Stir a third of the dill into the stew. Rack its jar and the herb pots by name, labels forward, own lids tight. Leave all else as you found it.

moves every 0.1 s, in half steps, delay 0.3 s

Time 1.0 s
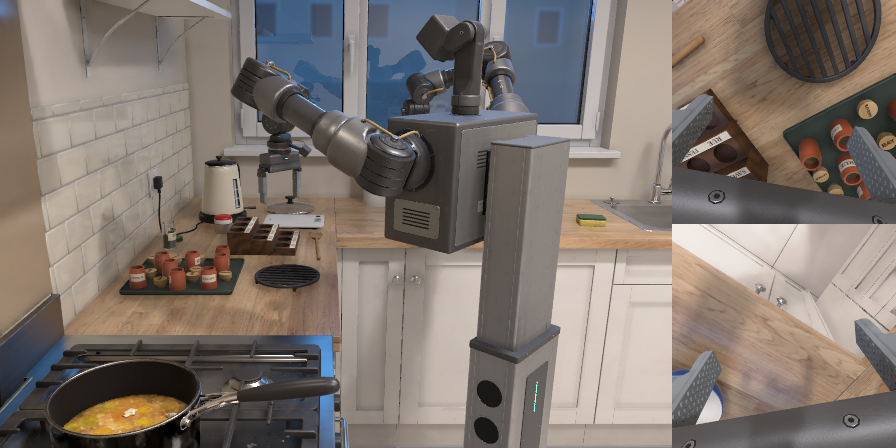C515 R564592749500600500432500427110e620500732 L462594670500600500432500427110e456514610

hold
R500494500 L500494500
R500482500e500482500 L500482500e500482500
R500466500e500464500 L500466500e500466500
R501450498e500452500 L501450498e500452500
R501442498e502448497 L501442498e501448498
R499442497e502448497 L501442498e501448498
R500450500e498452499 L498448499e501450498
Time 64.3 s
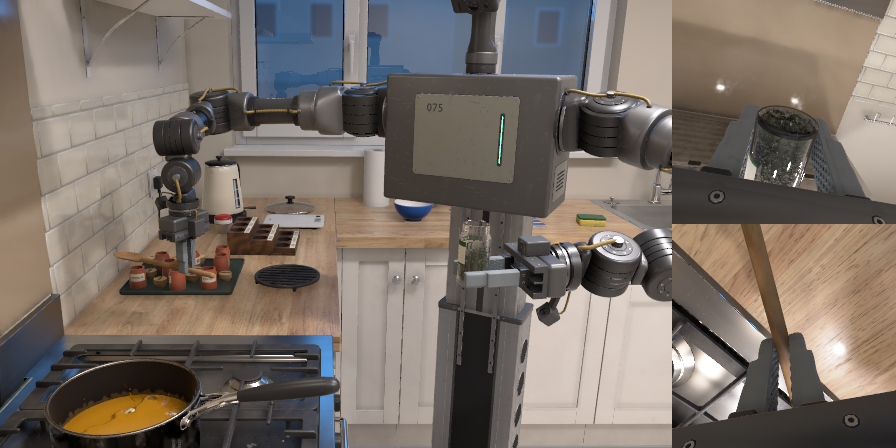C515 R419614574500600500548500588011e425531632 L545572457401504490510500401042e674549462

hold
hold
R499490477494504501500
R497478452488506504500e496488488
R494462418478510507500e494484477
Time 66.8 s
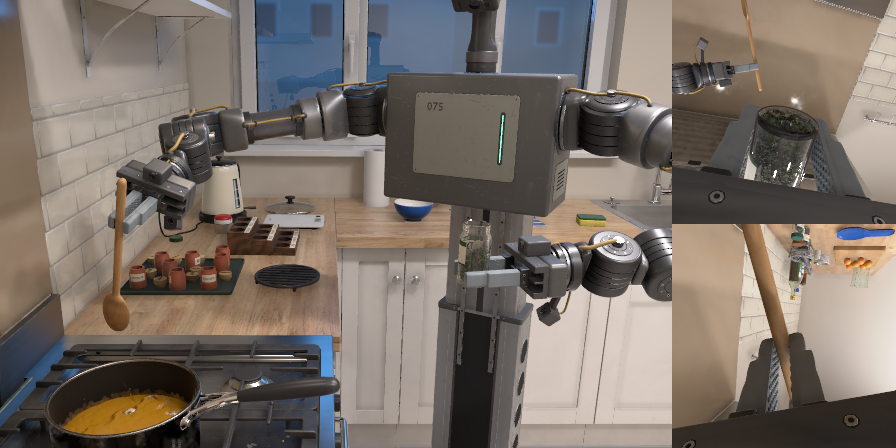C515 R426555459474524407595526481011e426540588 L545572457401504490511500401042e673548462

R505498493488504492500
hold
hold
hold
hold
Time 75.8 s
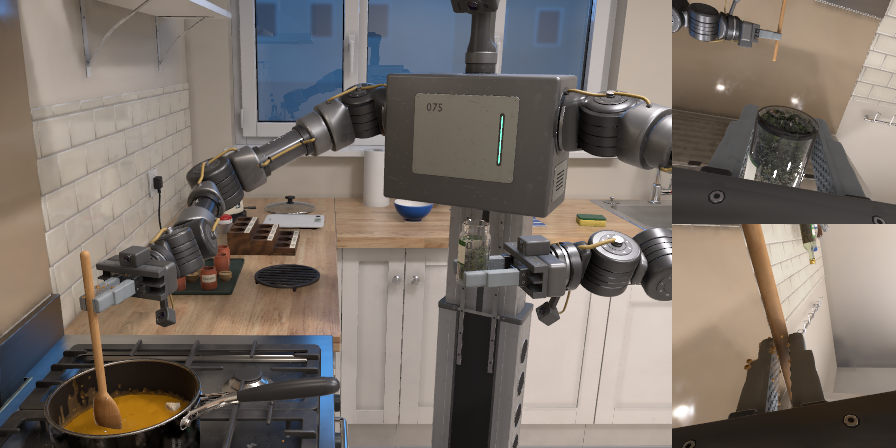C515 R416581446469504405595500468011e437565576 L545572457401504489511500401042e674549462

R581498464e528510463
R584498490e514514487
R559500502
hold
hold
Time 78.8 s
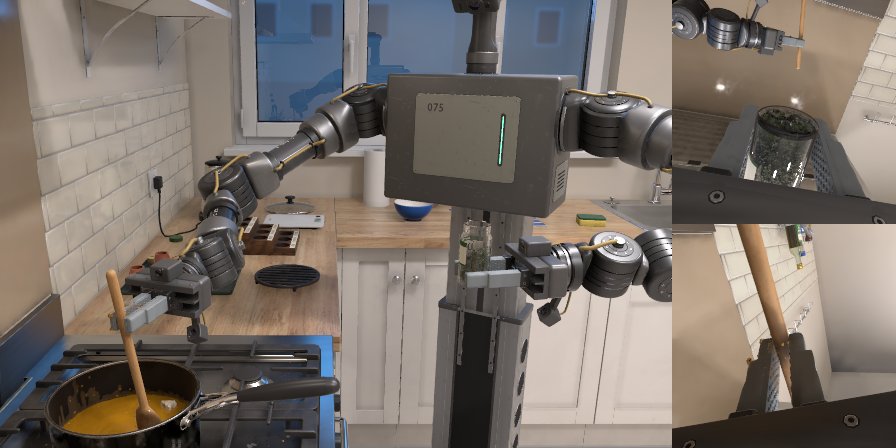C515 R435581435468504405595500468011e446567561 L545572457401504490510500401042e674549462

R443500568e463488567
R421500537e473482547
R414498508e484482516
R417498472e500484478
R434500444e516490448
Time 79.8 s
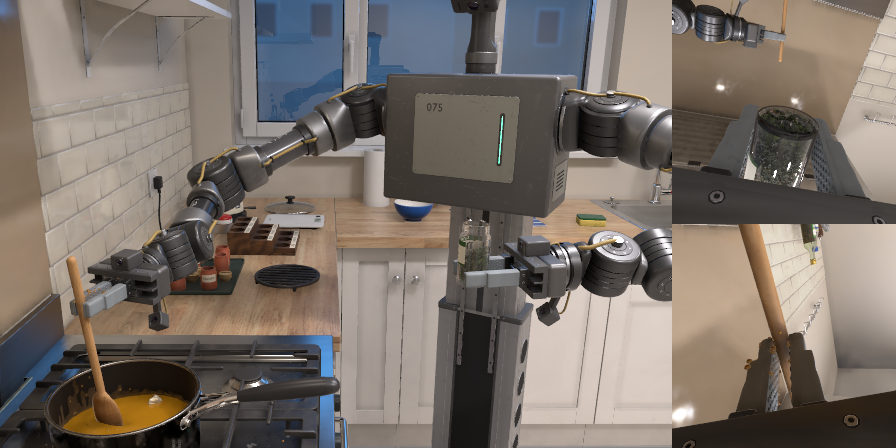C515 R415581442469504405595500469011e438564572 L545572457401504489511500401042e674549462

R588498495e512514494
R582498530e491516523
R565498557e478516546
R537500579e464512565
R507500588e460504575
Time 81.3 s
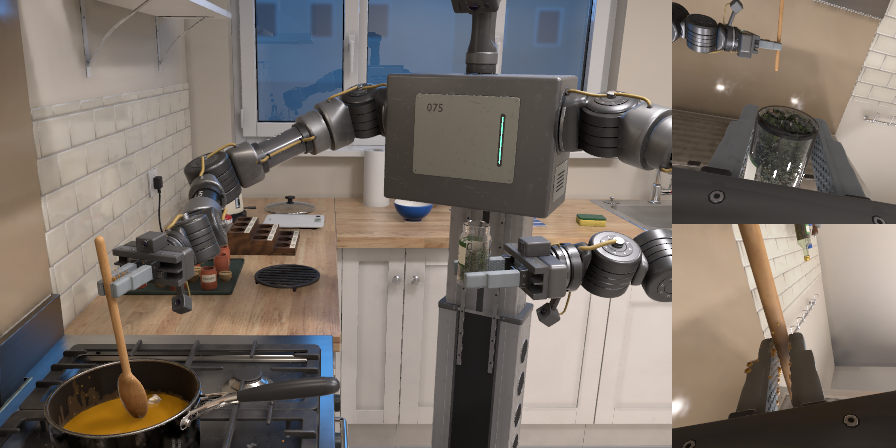C515 R424571445468504405595500468011e435560574 L545572457401504490510500401042e674549462

R514420490e492460490
R510436492e493466493
R502460497
hold
hold
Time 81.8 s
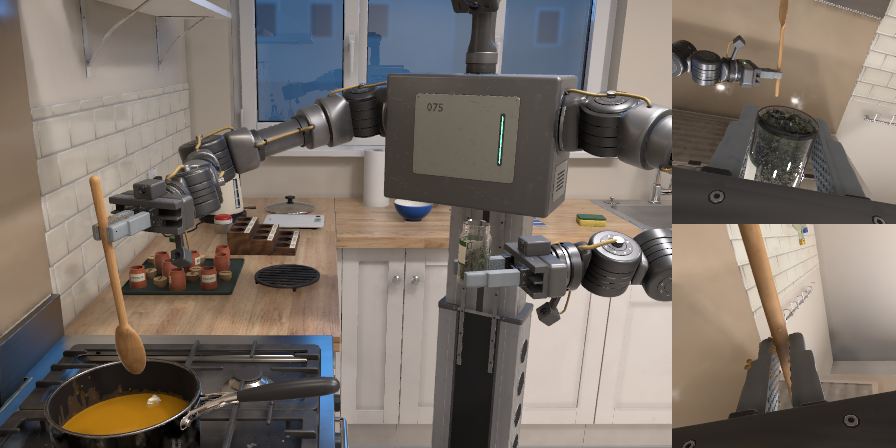C515 R427553443468504405595500468011e434552572 L545572457401504490510500401042e673549462

hold
hold
B500500498
B500500492
B500500481
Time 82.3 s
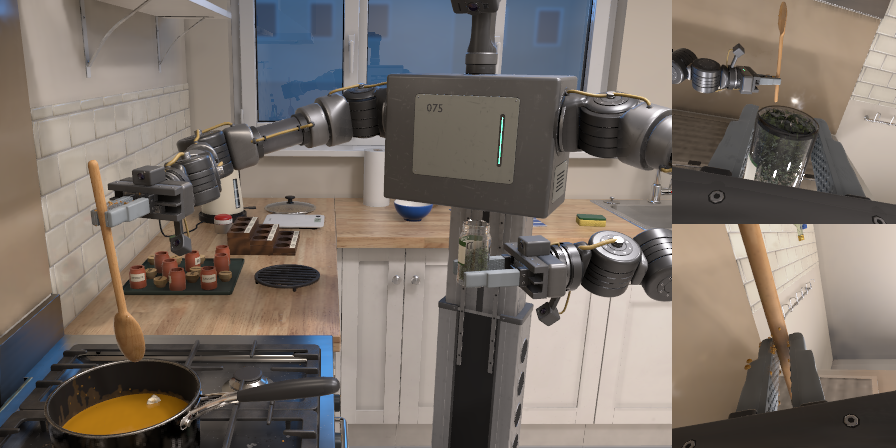C515 R427549442468504405595500468011e433549571 L545572457401504490510500401042e674549462

B500500470
R494500505 L495498504 B500500461
B500500453
L496498502 B500500445
R501498503 B500500438
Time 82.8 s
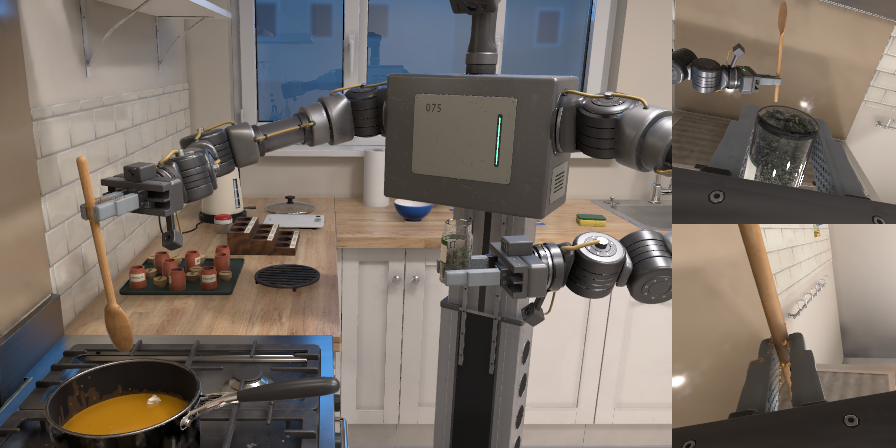C515 R418549452462504408593500462011e432549579 L537572460400504496504500400042e667549458

L499500502 B500500432
R499500504 B500500426
B500500423
B500500420
L501498503 B500500417
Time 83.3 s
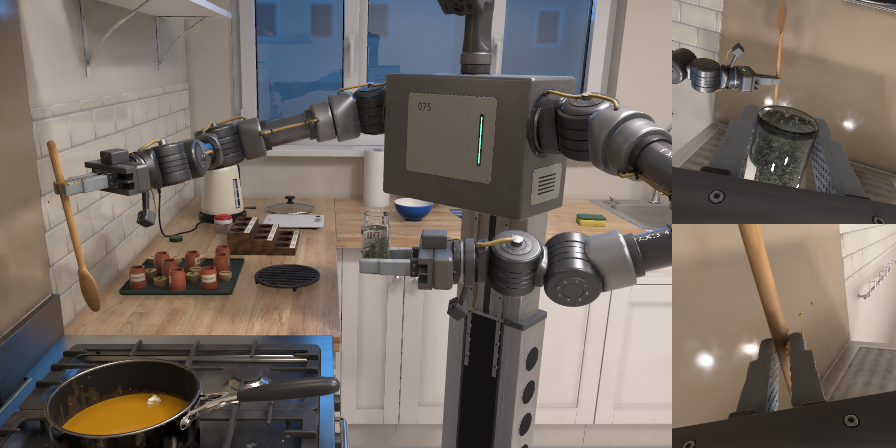C515 R391549493442504418582500442011e433549611 L508572473402504518482500402042e637549443

R502498501 B500500417
B500500419
B500500422
B500500425
B500500429
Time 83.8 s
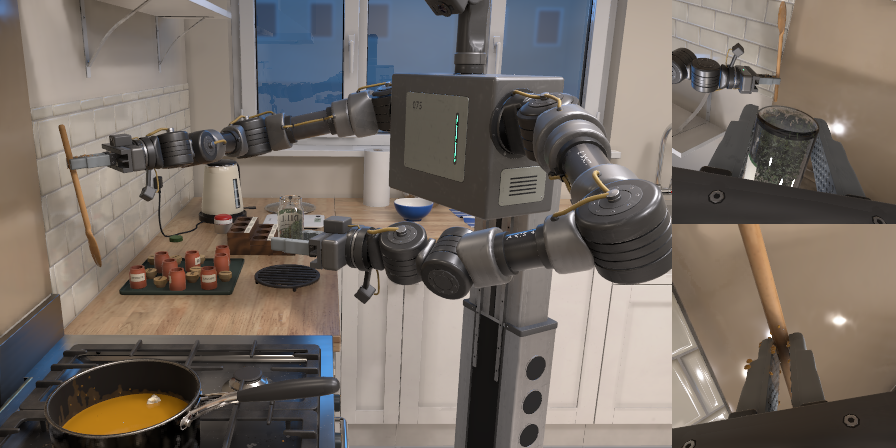C515 R370549555421504439561500421011e445549655 L476572501412504547453500412042e590549433

B500500435
B500500442
R502498497 L502500497 B500500449
B500500458
R501498496 B500500468
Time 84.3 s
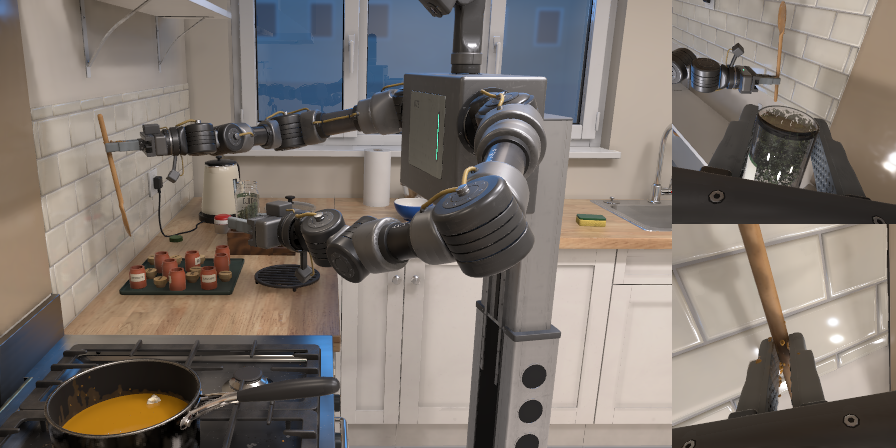C515 R368549612408504462538500408011e467549689 L456572532427504568432500427042e547549437

R501498496 B500500477
L502498497 B500500487
R501498496
L502498497
hold
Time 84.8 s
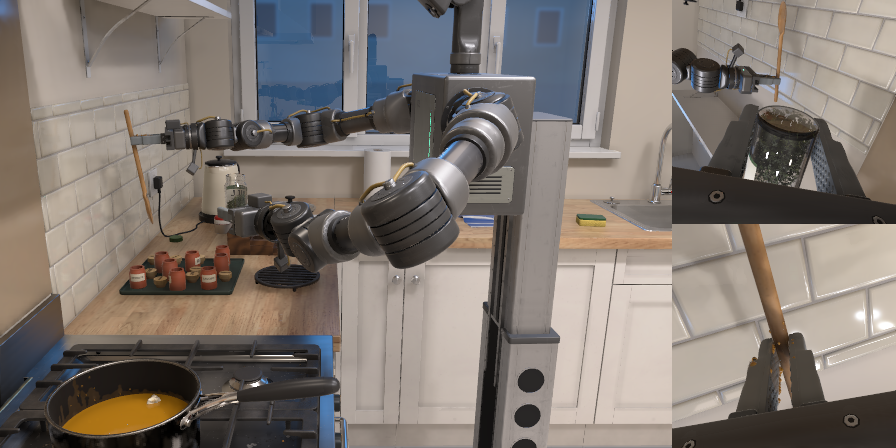C515 R372549639403504474526500403011e483549704 L449572549436504577423500436042e525549444

hold
R500500500
hold
L500500500
hold
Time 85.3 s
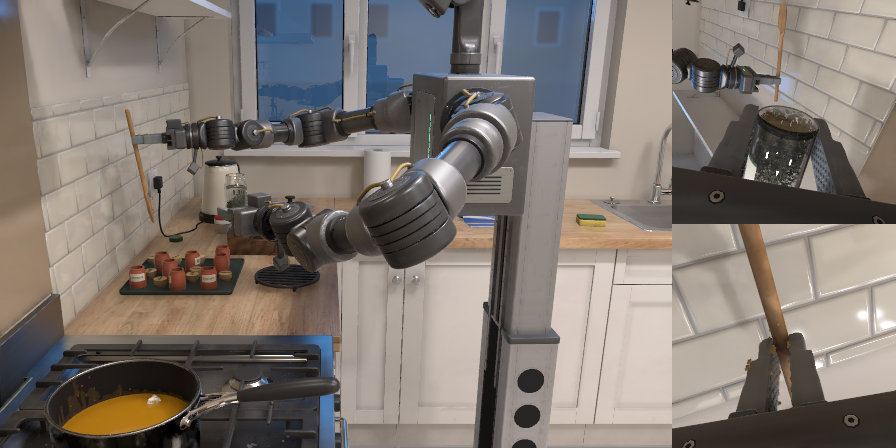C515 R372549639403504475525500403011e483549705 L449571549437504577423500437042e524549444

hold
hold
hold
R516518509518494495500
R532540517537486489500
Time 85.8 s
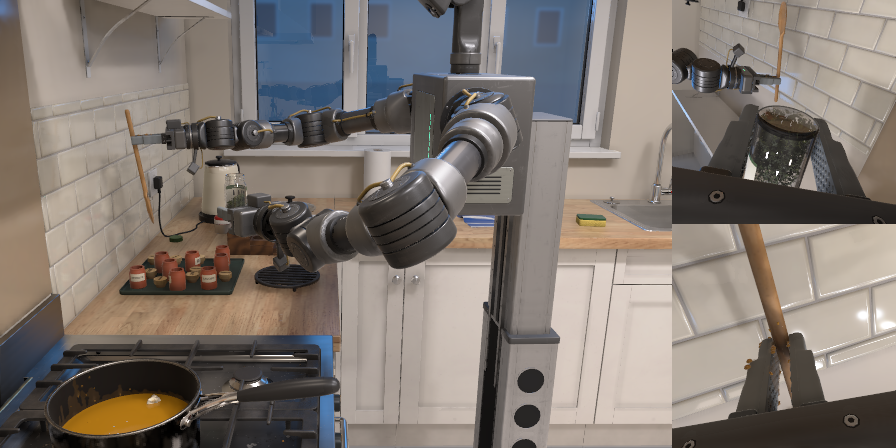C515 R372549639403504474526500403011e483549705 L449572549437504577423500437042e524549444

R554566535556478483500
R572584547565474477500
R586600562570472473500e544448567
R593602569568470472500
R597602574562472470500
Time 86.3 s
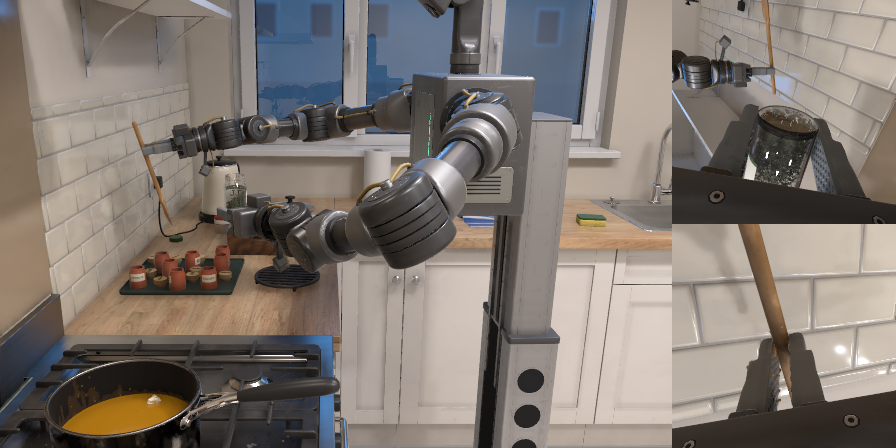C515 R379558643407519468536523409011e487546711 L449572549437504577423500437042e524549444

R600598577556474468500
R601592579549474468500
R605588580543476469500
R608582582540476470500
R613578583538478470500e545484534
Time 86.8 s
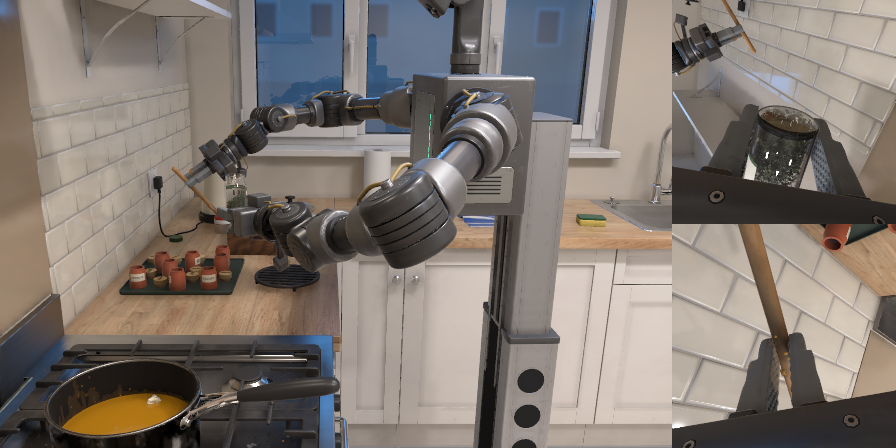C515 R402582660424557468563551441011e498537726 L449572549437504577423500437042e524549444

R614572581534478468500e543482532
R620570580533478467500e543486530
R622564580530478467500e546492529
R625560579528480466500e543496525
R627556576524480465500e543498522
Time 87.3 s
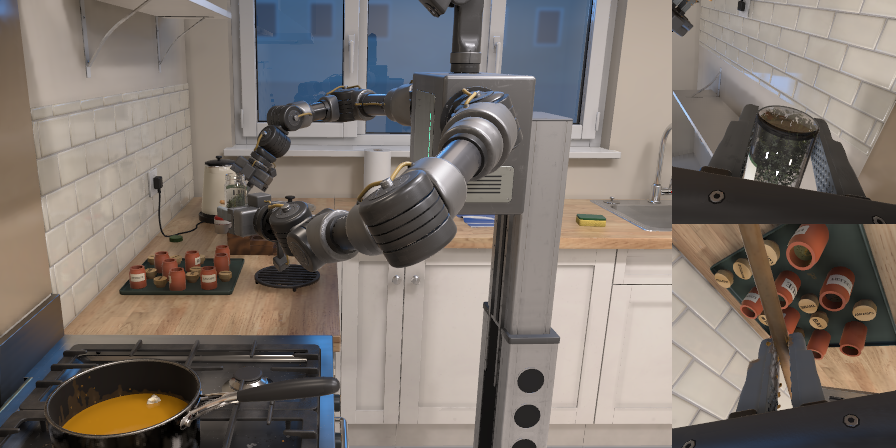C515 R429601680447582478584546471011e510533735 L449572549437504577423500437042e524549444

R630552576524480465500e543498522
R634548573521480466500e544498521
R634544571519480465500
R628544564516482463500
R615550558514484466500
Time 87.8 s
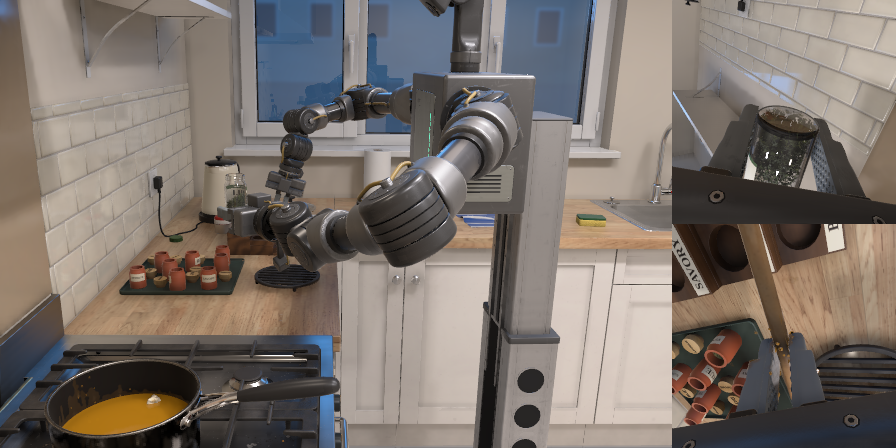C515 R459615698475596490597525495011e521532741 L449572549437504577423500437042e524548444

R579566540510490478500
R543580522
R514576507502498497500
R504564501
R500548500
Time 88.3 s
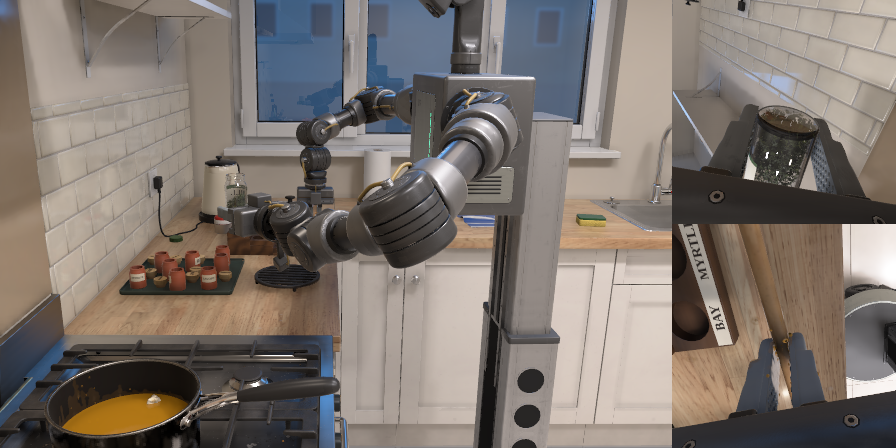C515 R486631711500600500600500508011e529535745 L450571549437504577423500437042e524549444

R501538498
R500532500
R500530500502500501523
R500518500
R500508500
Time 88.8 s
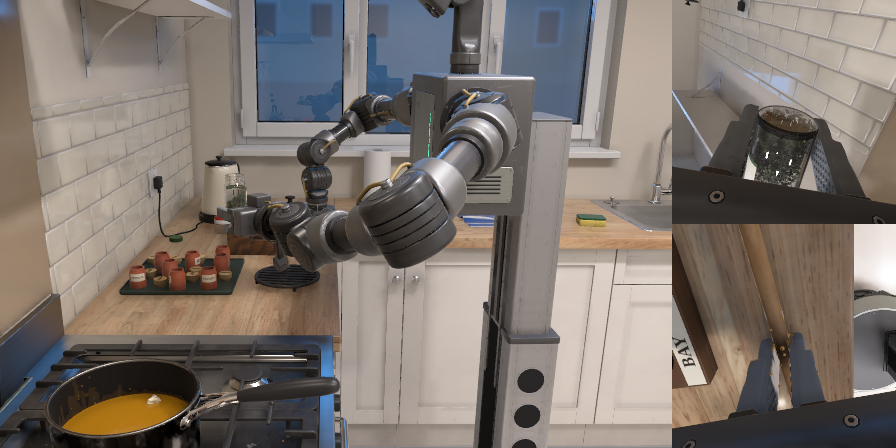C515 R487643712501600500600499509011e526540743 L449572549437504577423500437042e524549444

hold
hold
hold
hold
hold
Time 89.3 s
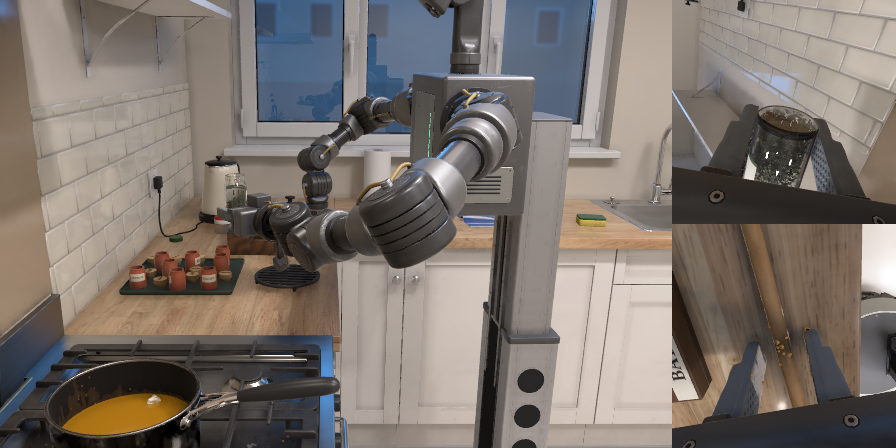C515 R486646712500600501600500509034e525541742 L449572549437504577423500437042e524549444

hold
R498478499e502484504
R498458499497504501500
R497442498497524501500
R496436499498548503500
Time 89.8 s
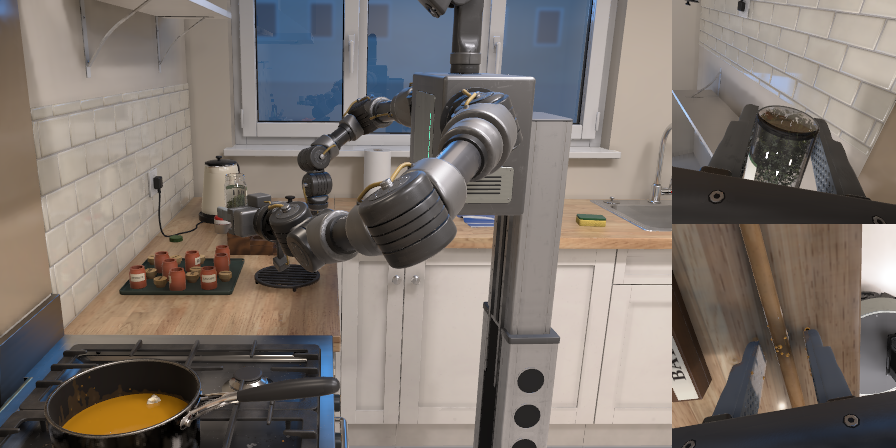C515 R486646712500600501600500509034e525541742 L449572549437504577423500437042e524549444

R490428500497578505500
R486424500494600505526
R481424499493610507500
R478424500493612507500
R474424502494614505500
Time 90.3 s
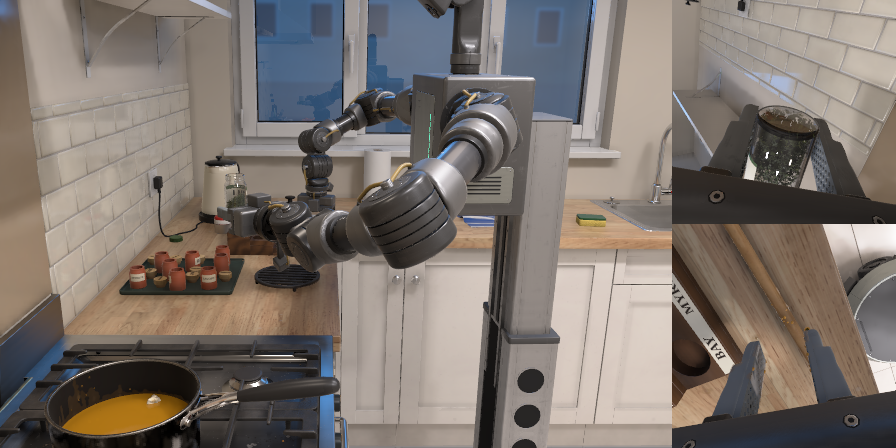C515 R484629712496600498593503463034e531534745 L449572549437504577423500437042e524549444

R473424501494612505500
R473426501494610505500e493478500
R474430502495604507500e490478498
R480444501495586507500e490480498
R487460501497564505500e491482496 Le500502500
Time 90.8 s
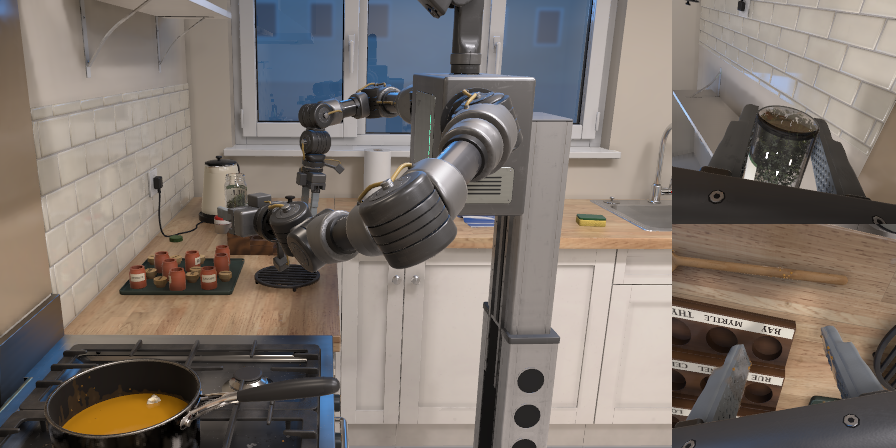C515 R479612712489599499533503406060e534531746 L449572549437504577423500437042e524549444

R492478502499534502500e491482496
R496492502500514500500e494492498
hold
hold
hold
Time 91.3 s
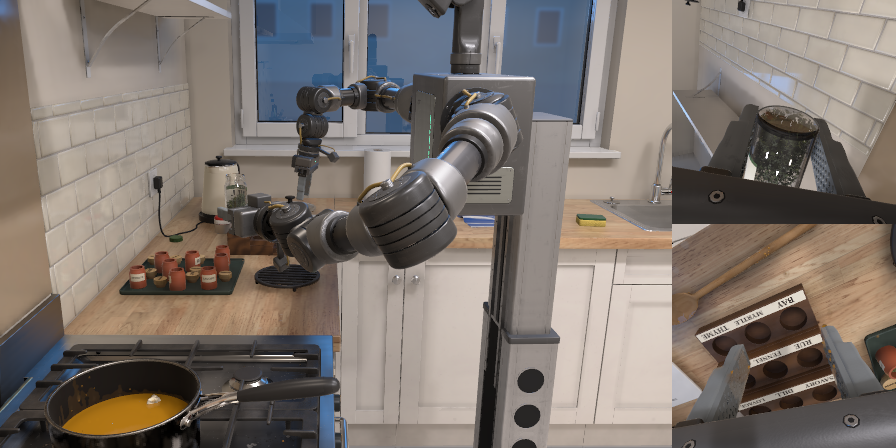C515 R475601712486599503479500402060e532526746 L449572549437504577423500437042e524549444

B500500502
B500500506
B500500513
B500500520
R499500497 B500500527
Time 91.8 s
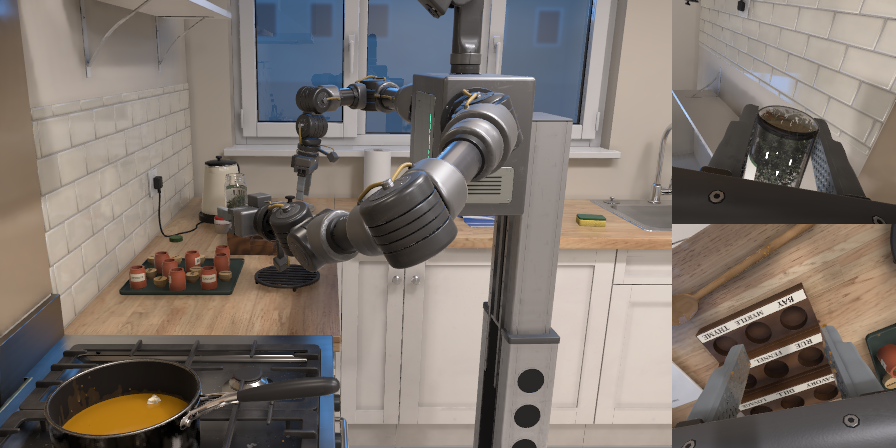C515 R475601712486599503479500402060e531526746 L450572548436504577423500436042e525549444

B500500534
R499498497 L502500497 B500500540
B500500546
B500500551
R499500497 B500500556
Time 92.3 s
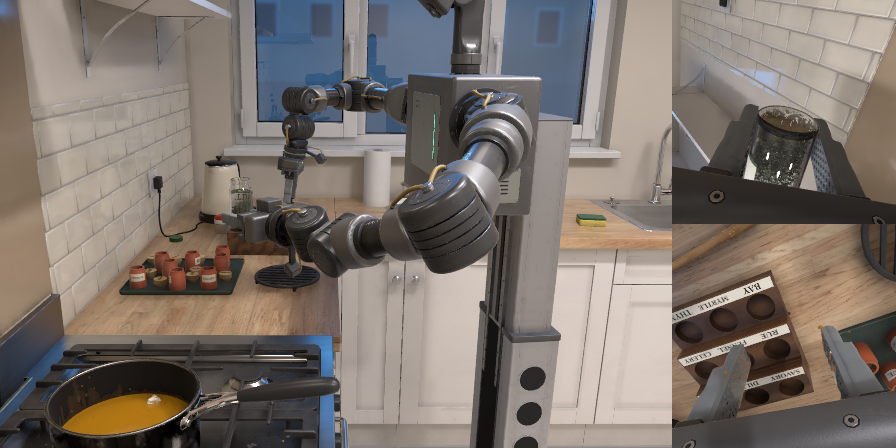C515 R464601701486599502488500401060e519526741 L454572536429504571429500429042e537549440

B500500562
B500500567
L501498498 B500500571
R501498498500498500500 B500500574
B500500577
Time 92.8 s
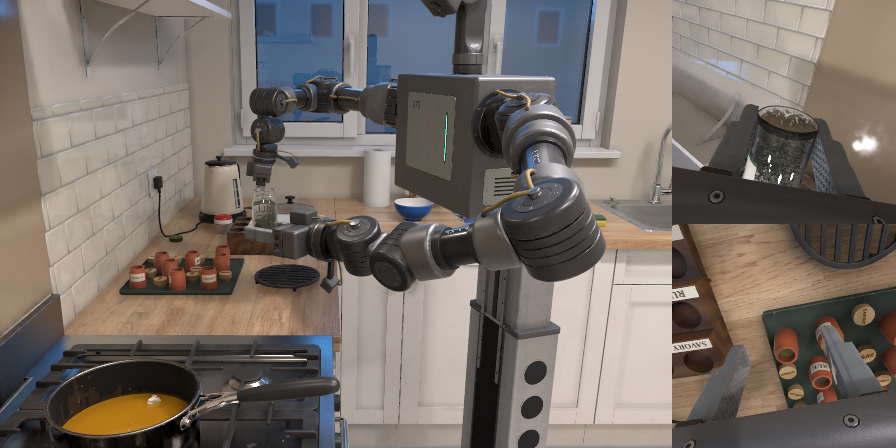C515 R444601674486599499509500400060e490526725 L468572511416504555445500416042e567549434

L503500499 B500500580
B500500582
B500500584
B500500587
B500500586
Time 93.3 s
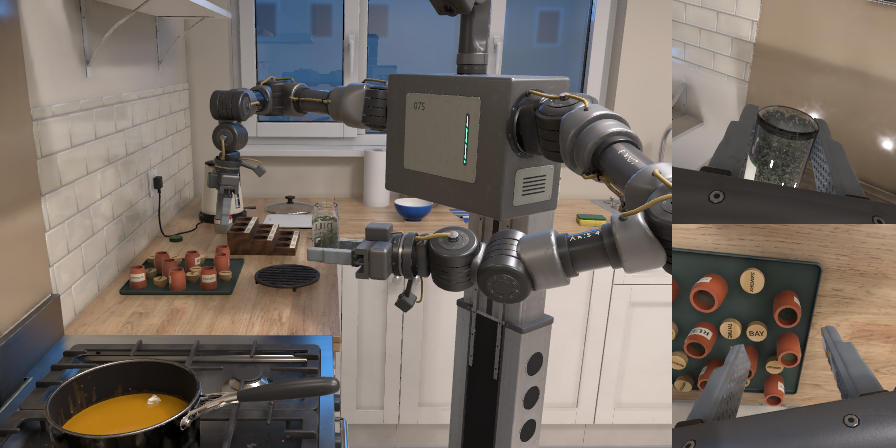C515 R425601627487599495540500408060e451526687 L499572479404504526474500403042e622549438

B500500585
B500500585
B500500585
B500500583
B500500580
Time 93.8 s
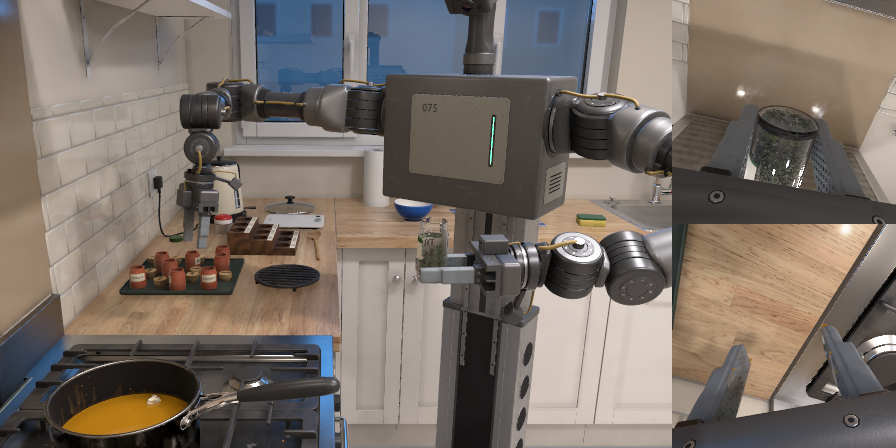C515 R421601580489599491565500424060e431526650 L535572460400504497503500400042e659549453

B500500577
B500500575
B500500571
B500500566
R499500502 B500500562
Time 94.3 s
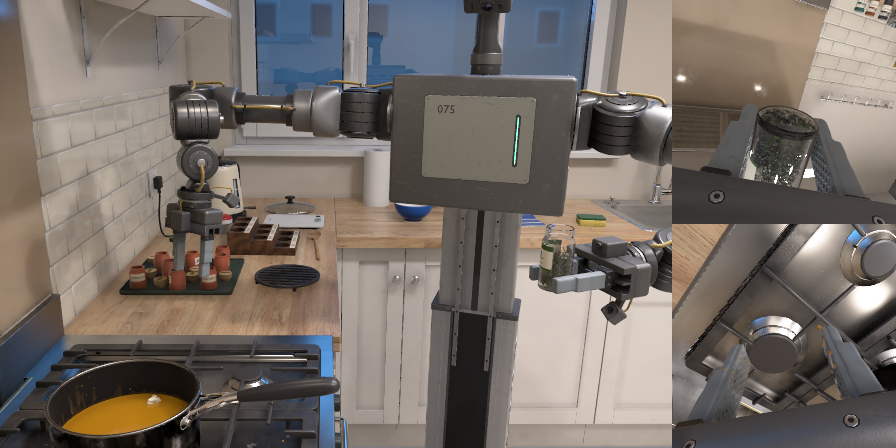C515 R432601533492599489584500446060e420526602 L576572452405504468532500405042e698549483

B500500558
B500500552
R499500502 L497498501 B500500546
B500500539
B500500533
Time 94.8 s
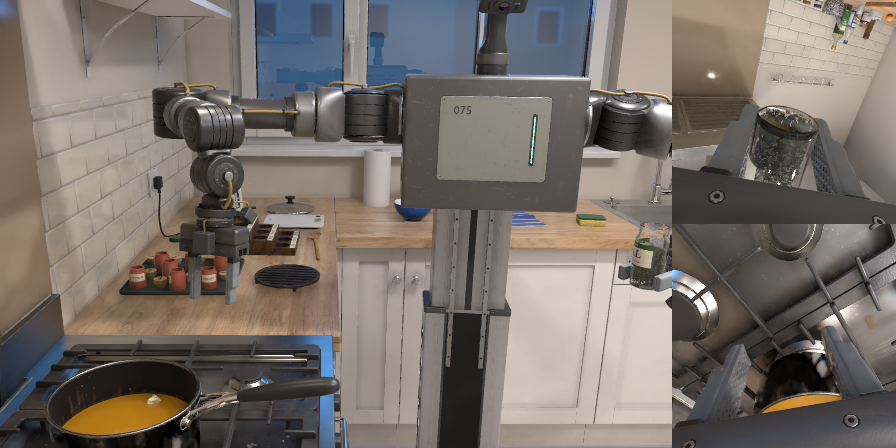C515 R450601500495599487595500468060e422526562 L609572455416504447553500416042e720549514

R498500503 B500500527
B500500520
L498500499 B500500513
R499500502500502500500 B500500507
hold
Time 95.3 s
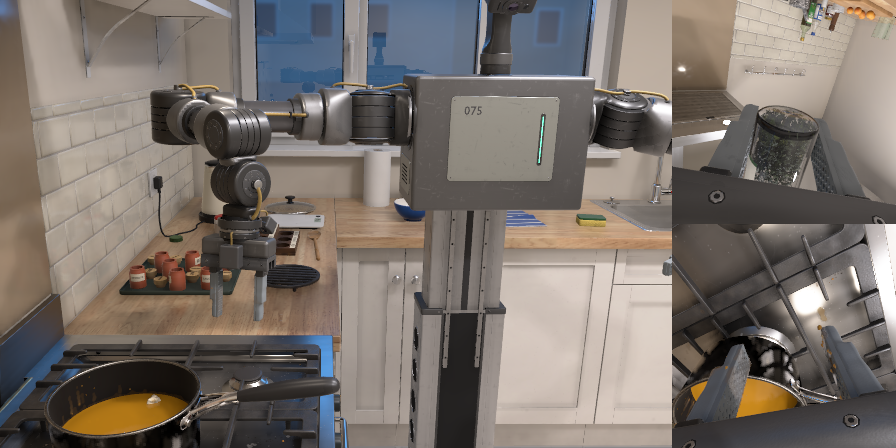C515 R463601483497599486598500481060e429526539 L627572460424504436564500423042e731549536

L497500501
hold
hold
hold
B499500500
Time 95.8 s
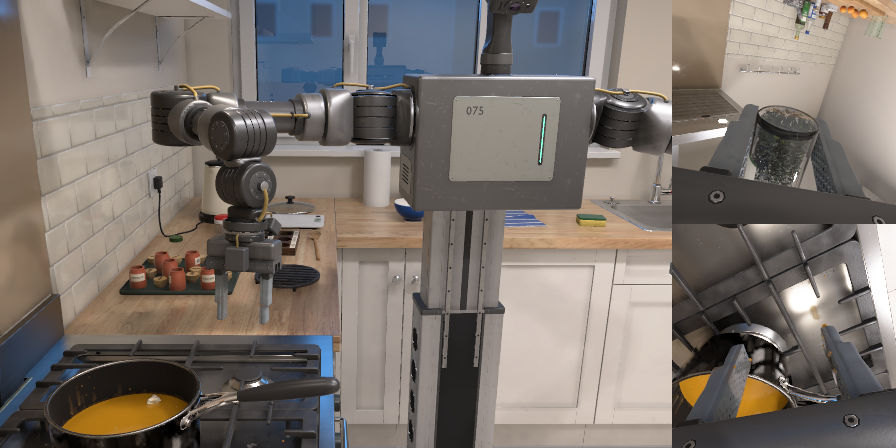C515 R464601482497599487598500481060e429526537 L628572460424504435565500424042e731549538

B492500500
B482500499
B470500498
B459500497
B450500497
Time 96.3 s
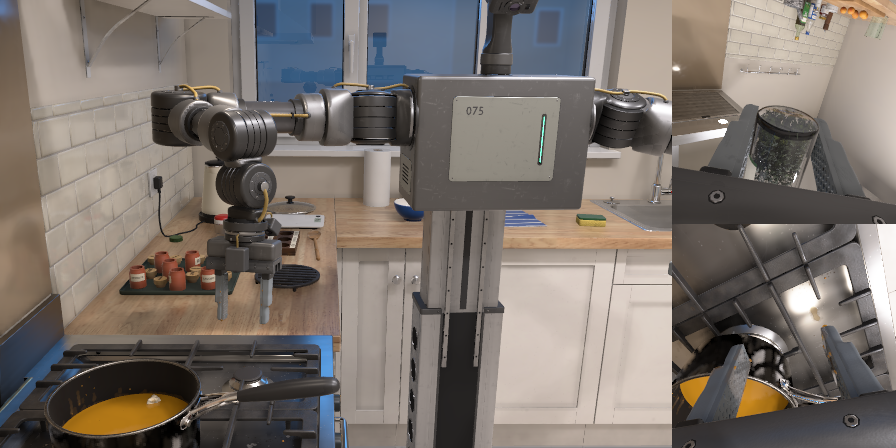C515 R464602483497599487598501481060e429526538 L628572461424504435565501424042e731549539

B442500496
B437500495
B434500495
B434500495
B434500496
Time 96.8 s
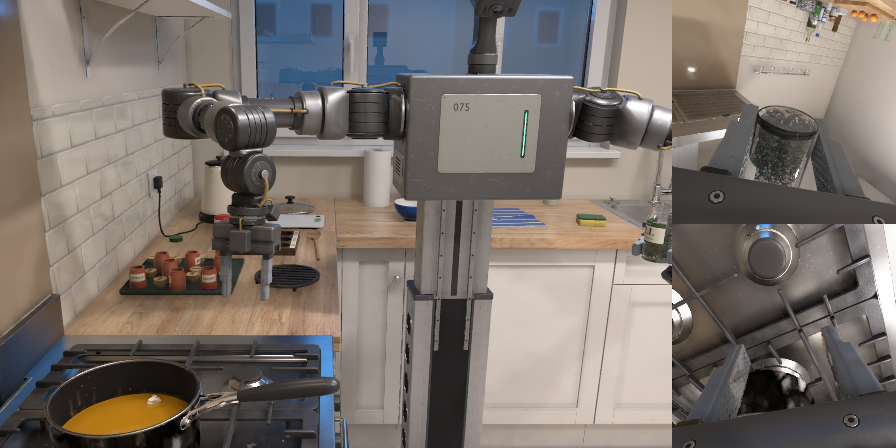C515 R461601510497599487598500480060e427526562 L625572487424504436565500424042e729549560

B438500496
B443500496
B449500496
B457500497
B468500498
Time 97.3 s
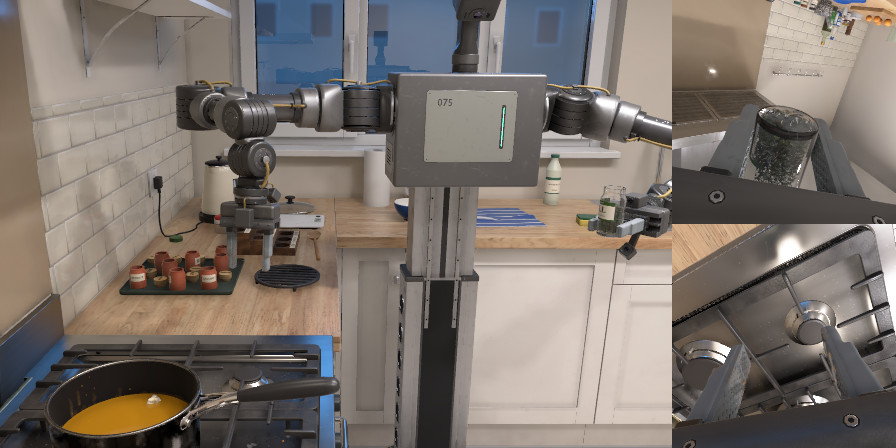C515 R458601547497599486598500478060e424526599 L621571521423504437563500423042e726549593

B479500498
B491500499
B498500495
B501500486
B501500473
